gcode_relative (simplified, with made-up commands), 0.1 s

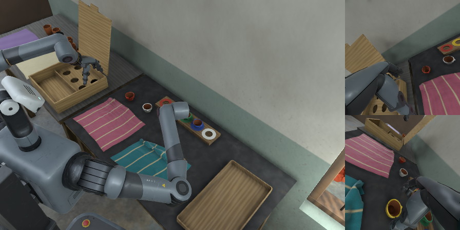R 582 -209 876, -1 0 -100, 63 78 0, 79, tips 17 -1 124, 28 94 125, 6 95 124, -17 95 121. L 578 210 1037, 0 0 -100, -100 0 0, 96, tips 17 13 122, 29 -106 123, 6 -107 125, -18 -107 121. Base. Camera -239 -650 1945, 61 31 -73, 45 -89 0

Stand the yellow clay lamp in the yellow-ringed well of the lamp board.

T1 G91 G1 X0.0 Y-0.1 Z-0.4 A0.0 B0.0 C0.0 S79.2
T1 M100 (middle) 0.0 -1.2 0.0
